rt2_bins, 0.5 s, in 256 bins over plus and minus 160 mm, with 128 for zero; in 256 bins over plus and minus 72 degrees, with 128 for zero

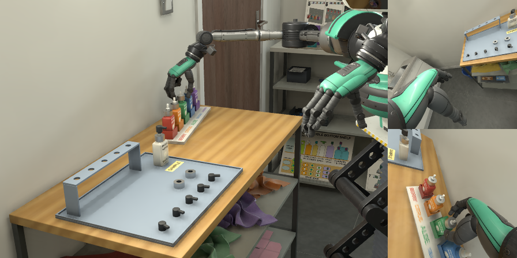R 571 -480 111, -1 -1 -100, 97 23 -1, 38, tips 15 20 124, 24 73 125, 7 73 125, -10 40 65, -21 39 59. L 370 363 275, 0 0 -100, -100 0 0, 96, tips 15 12 123, 21 -106 124, 4 -106 125, -13 -107 122, -28 -104 102. Base. Camera 797 1287 636, -14 -93 -34, -99 16 -3

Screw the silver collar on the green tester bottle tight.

0 129 127 127 128 128 206 154 128 128 128 128 128 128 128 128 128 128 128 129 128 128 129 128 128 128 128 128 128 0 128 128 128 128 128 128 128 128 128 128 128 128 128 128 128 128 128 128
